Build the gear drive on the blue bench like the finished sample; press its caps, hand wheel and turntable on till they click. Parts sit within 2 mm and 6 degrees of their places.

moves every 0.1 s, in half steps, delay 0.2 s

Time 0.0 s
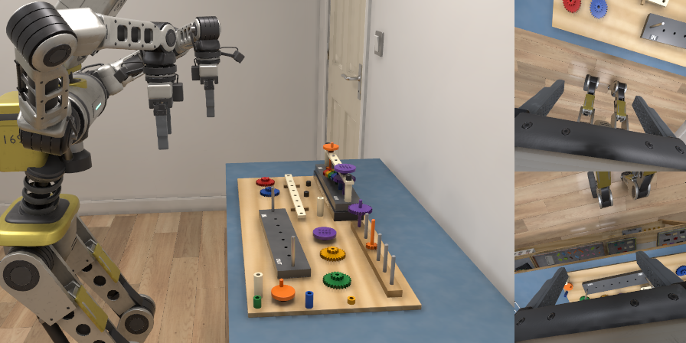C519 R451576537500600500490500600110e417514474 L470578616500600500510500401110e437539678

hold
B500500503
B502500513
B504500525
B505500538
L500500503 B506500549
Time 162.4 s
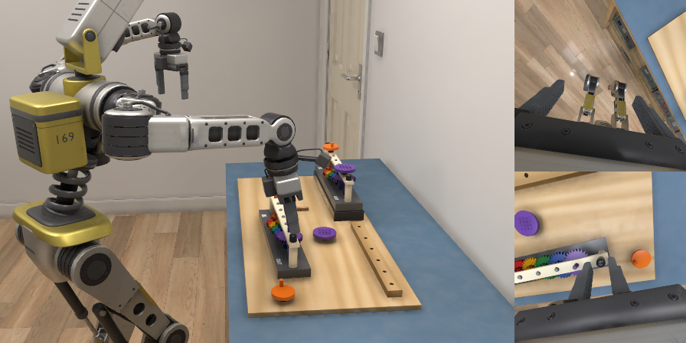C519 R520613511517598502510500401028e445555479 L436578671500600500570500429110e372539699

R487492457500526500500e472502496
R488520450500530500500
R488538447500532500500
R488548450500532500500
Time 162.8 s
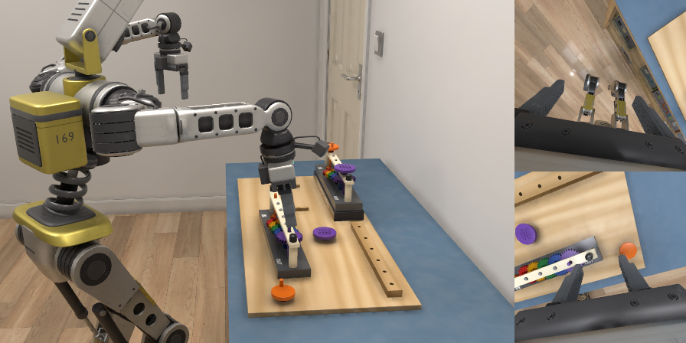C519 R518610503517598499492500400058e440554478 L436578671500600500570500429110e372539700

R487552452500530500500
R489554456500528500500
R489554461500524500500e491514498
R492552471500518500500e498514499
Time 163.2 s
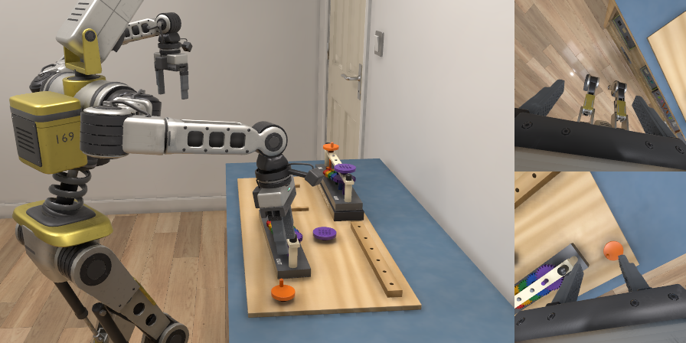C519 R515619493517599496472500404058e437554478 L436578671500600500570500429110e372539700

R496542482498512499500e501514498
R499528492
R498514499500502500500
hold
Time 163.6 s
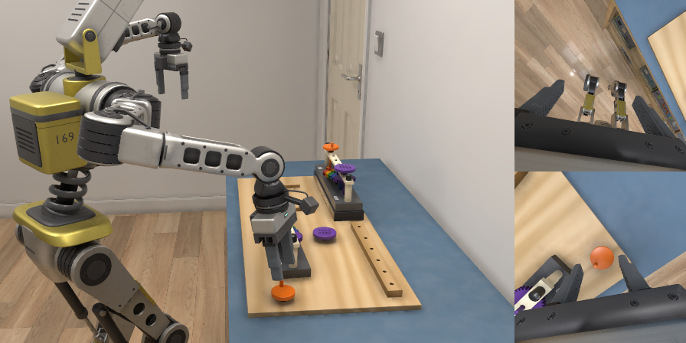C519 R514630488516598493461500408058e436557478 L436578671500600500570500429110e372539700

hold
R500500500
R500502500
R500516500
R500532500
R500544500
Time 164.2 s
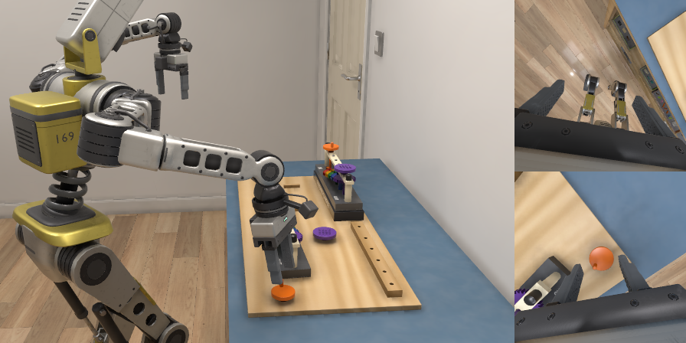C519 R514631488516598493460500408058e437558478 L436578671500600500570500429110e372539700

R500546500
R502536501
R500522500
R500510500
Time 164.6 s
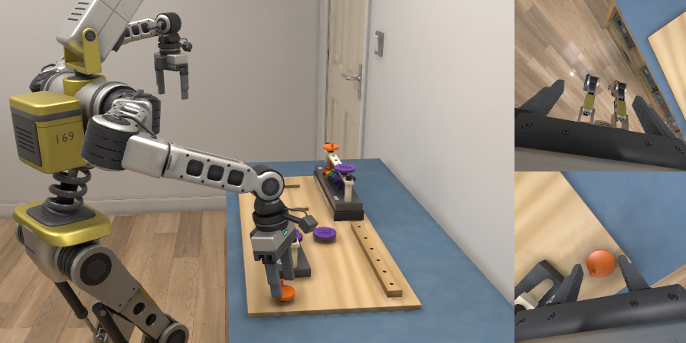C519 R514640488516598493460500408058e439560478 L436578671500600500570500429110e372539700

hold
hold
R500500500500500500460
R500500500500500500460
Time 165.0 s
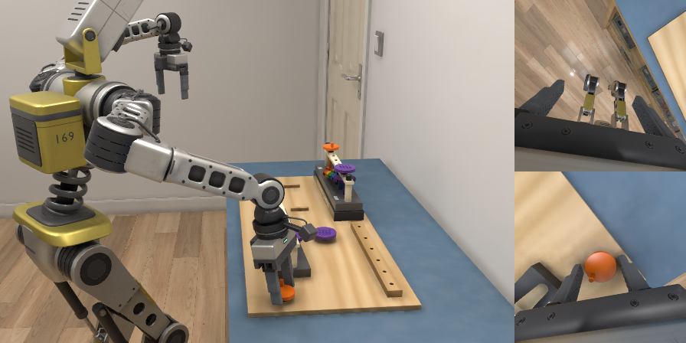C519 R514642488516598493460500408058e440560478 L436578671500600500570500429110e372539700

R500500500500500500460
R500500500500500500490
R500500500500500500490
R500500500500500500490
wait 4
R500482500
R500462500500498500500e487494500
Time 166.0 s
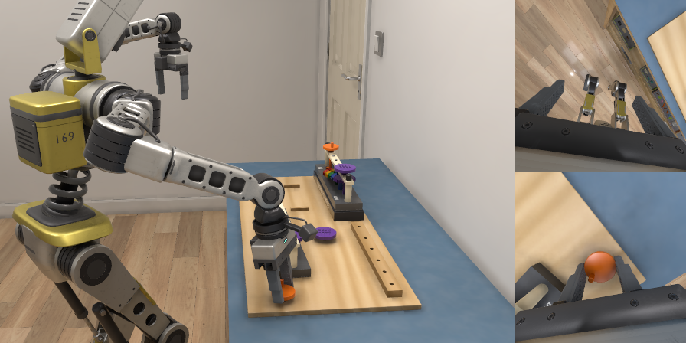C519 R514642488516598493460500408045e440560478 L436578671500600500570500429110e372539700

R499438502500496500500e482486501
R499418507500492500500e483480502
R501412516500486500500e486482502
R500420523500478500500
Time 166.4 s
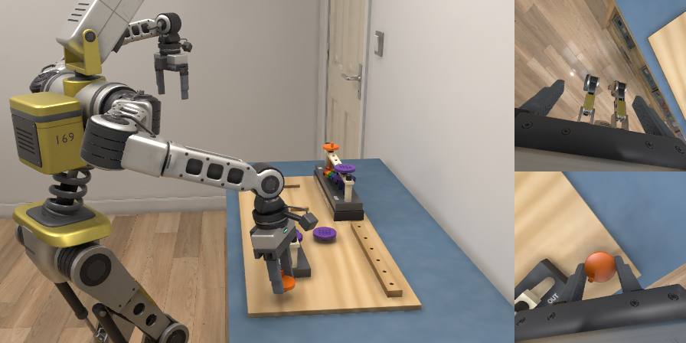C519 R514632488517598494462500407045e436557478 L436578671500600500570500429110e372539699

R501442528500470500500
R499464534499464502500
R501482538500462500500
R501494538500462500500
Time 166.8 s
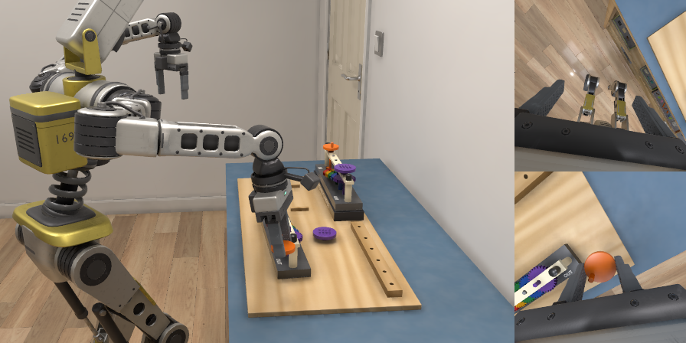C519 R514617494517598496480500402045e435554478 L436578671500600500570500429110e372539699

R502498537502462501500e507512498
R501498538502462501500
R501498538500460500500
R501496538500460500500
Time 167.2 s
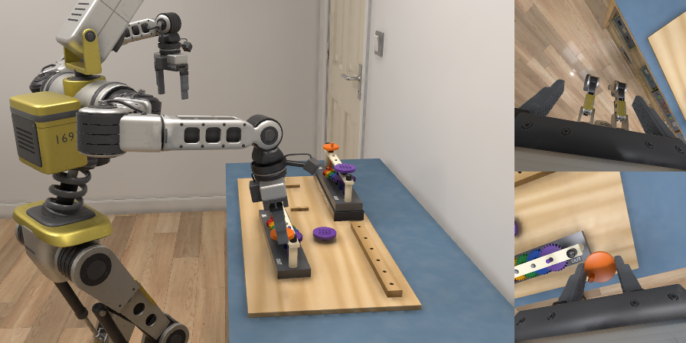C519 R514615502517598502508500400045e436555478 L436578671500600500570500429110e372539699

R501496538500462500500
R499498537500462500500
R499498537501462498500
R498496539501462498500e513510500
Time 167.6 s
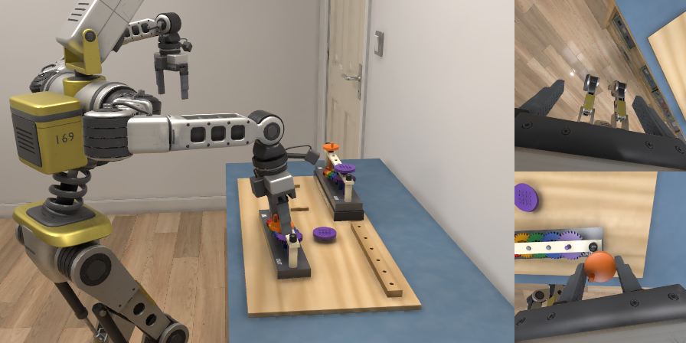C519 R514615509516599506533500406045e439555478 L436578671500600500570500429110e372539699

R498496539500462500500e522512502
R501498538500462500500
R499498537502460501500
R499496537502460501500
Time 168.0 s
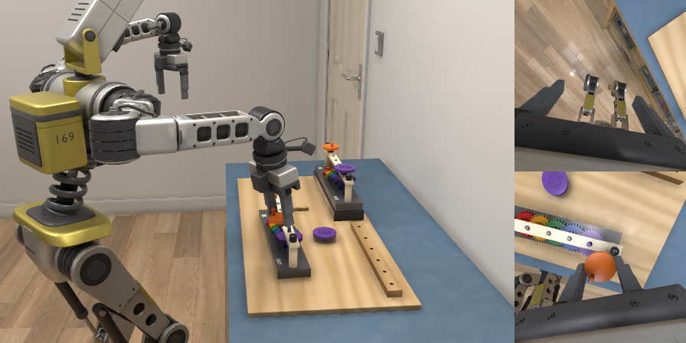C519 R514614517515598510558500419045e442557478 L436578671500600500570500429110e372539699

R499496537500462500500
R499498537500462500500
R499498537500462500500
R499496537500462500500e529512505
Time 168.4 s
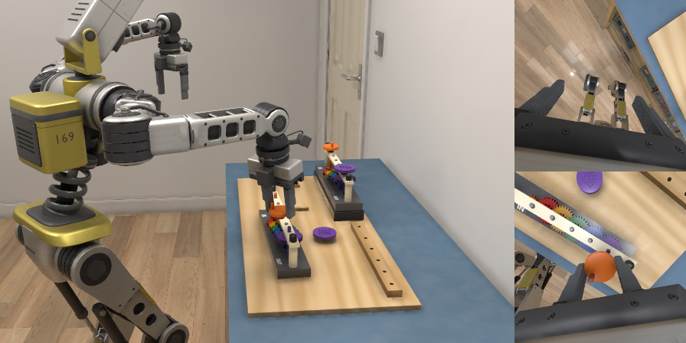C519 R514613526510598514581500442045e448558479 L436578671500600500570500429110e372539700

R497496536500462500500
R497498536500462500500
R499498537500460500500
R499496537500460500500
